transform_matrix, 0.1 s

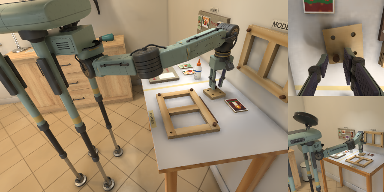R 834 9 46, 0 0 -100, -97 -23 0, 30. Base. Camera 598 -685 478, -16 80 -58, 99 12 -10
matrix: 0.230 -0.973 0.004 0.834 -0.973 -0.230 0.005 0.009 -0.004 -0.005 -1.000 0.046; gripper: 0.030
base: 0.000 0.000 0.000

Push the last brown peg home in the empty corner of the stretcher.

matrix: 0.231 -0.973 0.004 0.834 -0.973 -0.231 0.004 0.009 -0.003 -0.004 -1.000 0.042
